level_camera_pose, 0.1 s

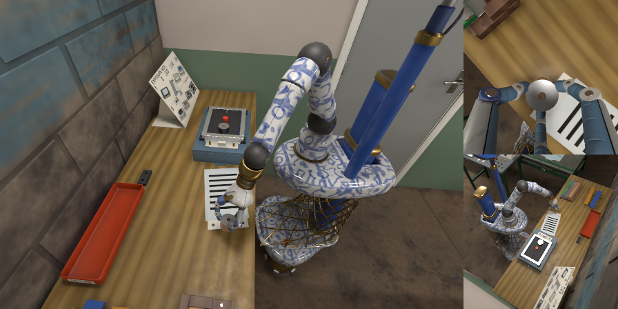R 15 683 407, -29 91 -30, -26 22 94, 43, tips 0 -28 146, 26 16 146, -26 15 146. Base. Camera 1612, 2 68 73, 100 -3 0
R504671352471591470474522594043t500500500i500500500m500500500 B500500500

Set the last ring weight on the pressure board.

R503667365466589470483525595029t500523489i470482483m528484485
